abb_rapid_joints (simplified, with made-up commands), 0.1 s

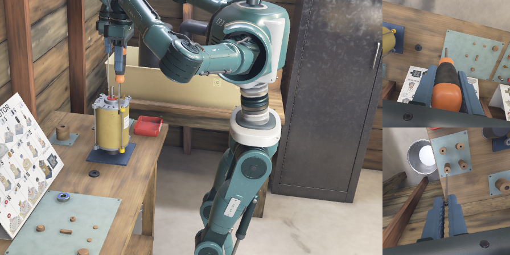R joints 102 37 -106 71 101 -86 32, 567 -262 318, -1 -1 -100, 0 100 -1, 8. L joints 110 65 -82 112 108 -110 50, 383 299 458, 1 0 -100, 1 100 0, 29. Torso joints 485. Base. Camera 67 1611 921, 7 -90 -43, -99 -11 7
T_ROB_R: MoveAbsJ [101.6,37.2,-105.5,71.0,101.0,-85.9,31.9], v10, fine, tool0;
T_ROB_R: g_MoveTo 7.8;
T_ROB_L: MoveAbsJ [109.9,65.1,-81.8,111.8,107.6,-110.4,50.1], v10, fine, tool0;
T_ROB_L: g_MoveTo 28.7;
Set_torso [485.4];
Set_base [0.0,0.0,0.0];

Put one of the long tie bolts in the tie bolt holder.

T_ROB_R: MoveAbsJ [100.7,37.4,-105.5,71.2,100.5,-85.0,32.1], v80, fine, tool0;
T_ROB_R: g_MoveTo 0.0;
T_ROB_L: g_MoveTo 0.7;
Set_base [0.1,0.1,0.0];
